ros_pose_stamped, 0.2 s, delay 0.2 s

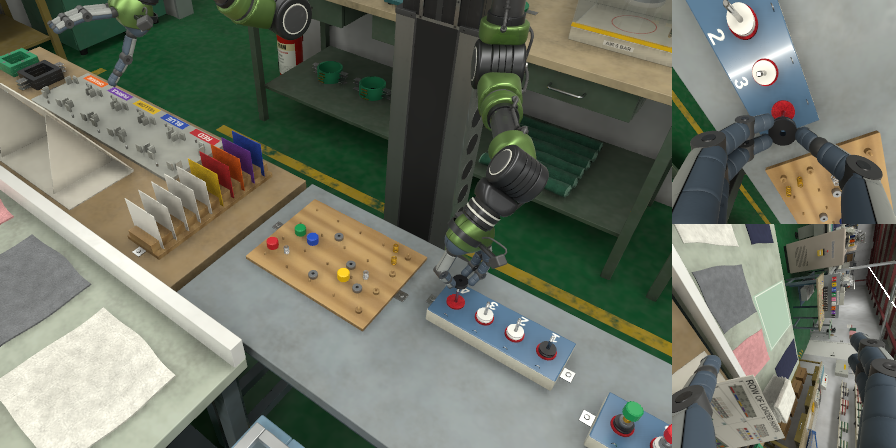R 648 -363 402, 87 -22 -44, 43 -11 90, 126, tips 0 -75 146, 12 74 147, -12 74 147. L 462 383 99, 0 0 -100, 88 -47 0, 22, tips 0 20 145, 12 -19 147, -12 -19 147. Base. Camera 1138 626 897, -56 -45 -69, -61 79 -1
right_pose: {position: {x: 0.6485, y: -0.3628, z: 0.4018}, orientation: {x: 0.668, y: 0.522, z: 0.326, w: 0.417}}
right_gripper: {position: 0.1261}
right_thumb: {thumb_x: 0.0000, thumb_y: -0.0749, thumb_z: 0.1456}
right_index: {index_x: 0.0115, index_y: 0.0737, index_z: 0.1467}
right_middle: {middle_x: -0.0115, middle_y: 0.0737, middle_z: 0.1467}
left_pose: {position: {x: 0.4622, y: 0.3832, z: 0.0993}, orientation: {x: -0.858, y: -0.513, z: -0.002, w: 0.001}}
left_gripper: {position: 0.0217}
left_thumb: {thumb_x: 0.0000, thumb_y: 0.0202, thumb_z: 0.1451}
left_index: {index_x: 0.0115, index_y: -0.0185, index_z: 0.1469}
left_middle: {middle_x: -0.0115, middle_y: -0.0187, middle_z: 0.1468}
base: {forward: 0.0000, left: 0.0000, turn_left: 0.000}

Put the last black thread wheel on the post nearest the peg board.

right_pose: {position: {x: 0.6486, y: -0.3629, z: 0.4018}, orientation: {x: 0.668, y: 0.522, z: 0.326, w: 0.417}}
right_index: {index_x: 0.0115, index_y: 0.0736, index_z: 0.1468}
right_middle: {middle_x: -0.0115, middle_y: 0.0736, middle_z: 0.1468}
left_pose: {position: {x: 0.4618, y: 0.3834, z: 0.0876}, orientation: {x: -0.858, y: -0.513, z: -0.003, w: 0.001}}
left_gripper: {position: 0.0073}
left_thumb: {thumb_x: 0.0000, thumb_y: 0.0150, thumb_z: 0.1431}
left_index: {index_x: 0.0115, index_y: -0.0137, index_z: 0.1458}
left_middle: {middle_x: -0.0115, middle_y: -0.0140, middle_z: 0.1456}
base: {forward: 0.0001, left: 0.0000, turn_left: 0.000}
